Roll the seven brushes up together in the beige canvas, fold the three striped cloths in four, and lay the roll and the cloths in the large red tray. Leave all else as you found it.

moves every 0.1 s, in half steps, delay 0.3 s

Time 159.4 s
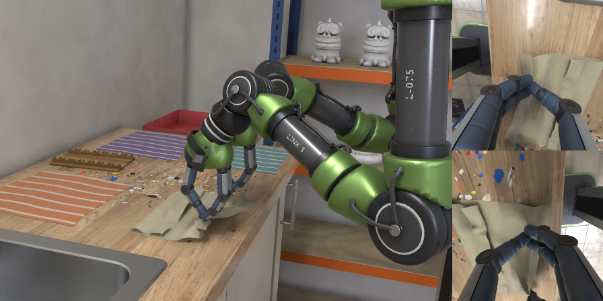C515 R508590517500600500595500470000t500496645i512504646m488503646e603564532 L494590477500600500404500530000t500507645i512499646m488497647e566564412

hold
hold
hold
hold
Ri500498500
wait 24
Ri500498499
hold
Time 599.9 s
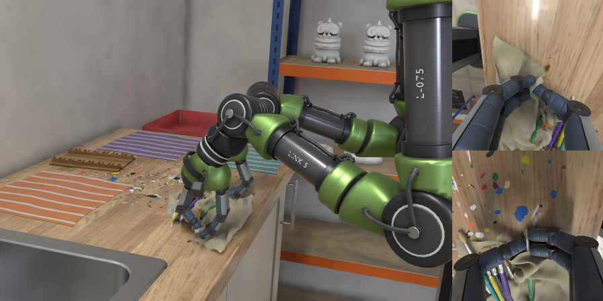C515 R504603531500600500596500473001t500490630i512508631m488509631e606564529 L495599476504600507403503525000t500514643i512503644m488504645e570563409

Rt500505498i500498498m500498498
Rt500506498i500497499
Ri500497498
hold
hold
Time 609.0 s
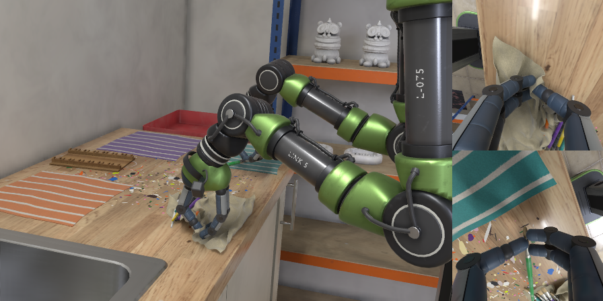C515 R516593571500600500575500434000t500492629i512507631m488507631e603564521 L495599476504600507403503525000t500514643i512503644m488504645e570563409

R427498521500494500500
R427498521500494502500
R427498521500494502500
R427498521
R427498521502496502500
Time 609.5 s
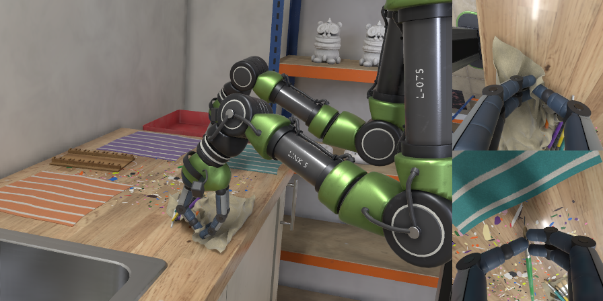C515 R500593575501600499578499437000t500492629i512507631m488507631e588565529 L495599476504600507403503525000t500514643i512503644m488504645e570563409

R427500519502494502500
R427502519
R431506519500496500500
R435510516500496500500
R443512514
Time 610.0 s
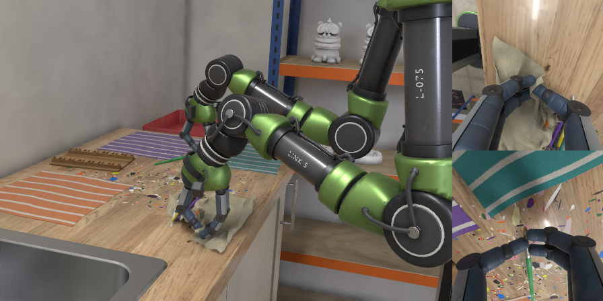C515 R485593580500600500580500440000t500492629i512507631m488507631e575564535 L495599476504600507403503525000t500514643i512503644m488504645e570563409

R449514511500496502500
R456518509500496502500
R462520509
R472522506
R480522503500498500500
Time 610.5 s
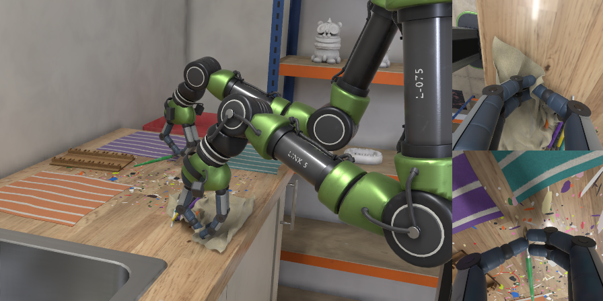C515 R472595583500600500582500442000t500492629i512507631m488507631e564561539 L495599476504600507403503525000t500514643i512503644m488504645e570563409

R488520501
R492518501
R496510500500498502500
hold
hold
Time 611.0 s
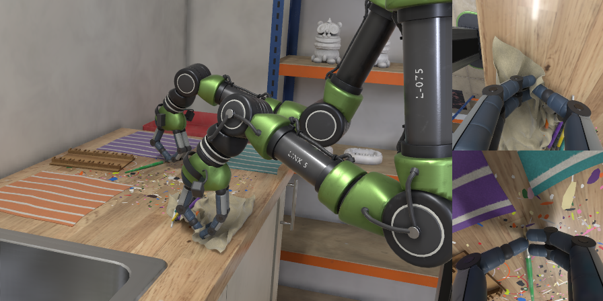C515 R466600584501600500583499444000t500492629i512507631m488507631e559559541 L495599476504600507403503525000t500514643i512503644m488504645e570563409

hold
R502504498
R502508498
R502508498
hold
hold
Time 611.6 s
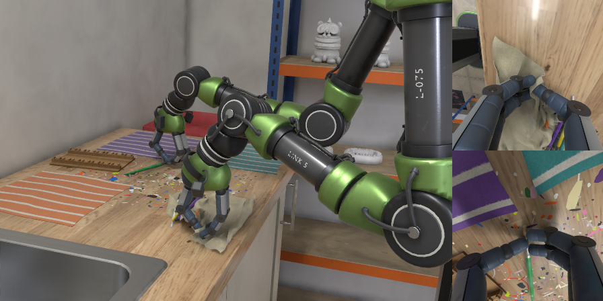C515 R466601585500600500583500444000t500492629i512507631m488507631e559559541 L495599476504600507403503525000t500514643i512503644m488504645e570563409

hold
hold
Rt500506496i500495497
Rt500502499i500498499m500498499
Rt500499500i500501500m500501500
Rt500498500i500502500m500502500
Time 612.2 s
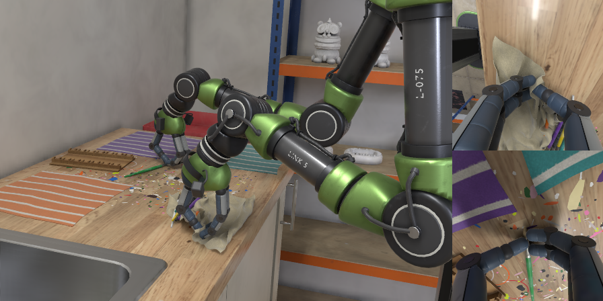C515 R466602584500600500583500444000t500492629i512507631m488507631e559559541 L495599476504600507403503525000t500514643i512503644m488504645e570563409

Rt500496500i500504500m500504500
Rt500495500i500505500m500505500
Rt500491500i500508500m500507500
Rt500494500i500506500
hold
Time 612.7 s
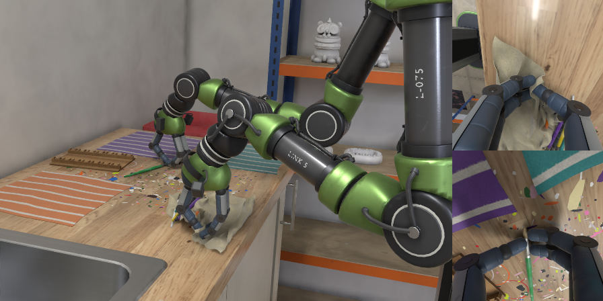C515 R466602584500600500583500444003t500490629i512509631m488510631e559559541 L495599476504600507403503525000t500514643i512503644m488504645e570563409

hold
hold
hold
R502488498
R502476496
R505462486500496500500
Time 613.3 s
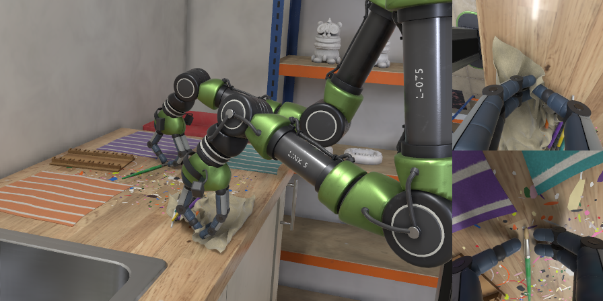C515 R466602584500600500583500444016t500483629i512516631m488516631e559559541 L495599476504600507403503525000t500514643i512503644m488504645e570563409

R512456471500492500500
R523460450500486500500
R531468430500484500500
R537476417500482498500
R540484409500482498500
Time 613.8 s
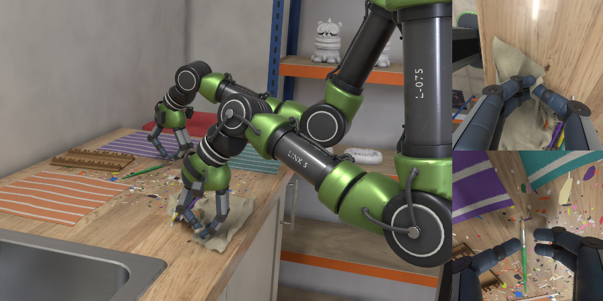C515 R466598583499600500584500446016t500483629i512516631m488516631e560559541 L495599476504600507403503525000t500514643i512503644m488504645e570563409

R540490409500482500500
R542494409500482500500
R542496409500482500500
R542500409498480500500
R542504411498480500500
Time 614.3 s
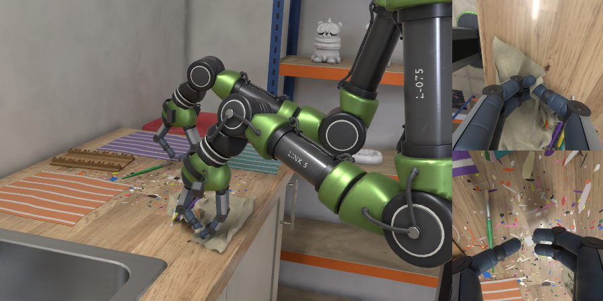C515 R474593565500600500591500458016t500483629i512516631m488516631e568562535 L495599476504600507403503525000t500514643i512503644m488504645e570563409

R540508413498480498500
R531514426500484498500
R520520441500486500500
R511522461500490500500
R505520478
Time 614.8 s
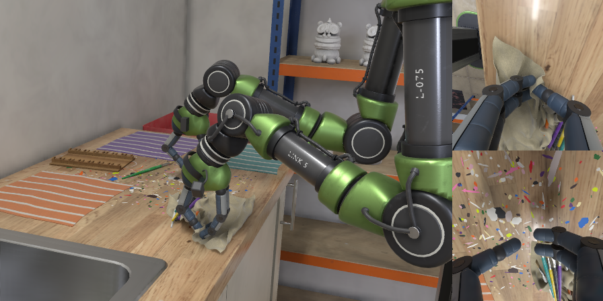C515 R482593546500600500596500471016t500483629i512516631m488516631e580564530 L495599476504600507403503525000t500514643i512503644m488504645e570563409

hold
hold
hold
R502500500
hold
